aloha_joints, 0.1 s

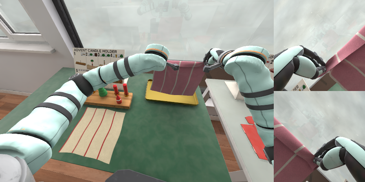R joints 58 35 -16 102 46 -89 58, 662 -175 311, 49 5 -87, 86 8 50, 0, tips 14 38 102, 17 49 105, 3 47 104. L joints 80 34 -50 99 50 -110 105, 639 55 312, 49 5 -87, -87 -9 -49, 0, tips 15 -38 102, 20 -49 105, 4 -48 104. Torso joints 223. Base. Head 15 38. Camera 162 24 586, 66 20 -73, 26 -97 -4
[1.399, 0.587, -0.873, 1.727, 0.869, -1.919, 1.827, 0.00, 0.015, -0.038, 0.102, 0.020, -0.049, 0.105, 0.004, -0.048, 0.104, 1.008, 0.612, -0.283, 1.785, 0.801, -1.560, 1.020, 0.00, 0.014, 0.038, 0.102, 0.017, 0.049, 0.105, 0.003, 0.047, 0.104, 0.223, 0.000, 0.000, 0.000, 0.263, 0.662]

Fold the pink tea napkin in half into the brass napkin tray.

[1.395, 0.589, -0.866, 1.755, 0.879, -1.951, 1.843, 0.00, 0.016, -0.056, 0.093, 0.017, -0.035, 0.098, 0.004, -0.042, 0.101, 1.001, 0.616, -0.276, 1.815, 0.808, -1.582, 1.033, 0.00, 0.016, 0.056, 0.093, 0.016, 0.034, 0.098, 0.004, 0.041, 0.101, 0.223, 0.023, 0.005, -0.018, 0.265, 0.662]
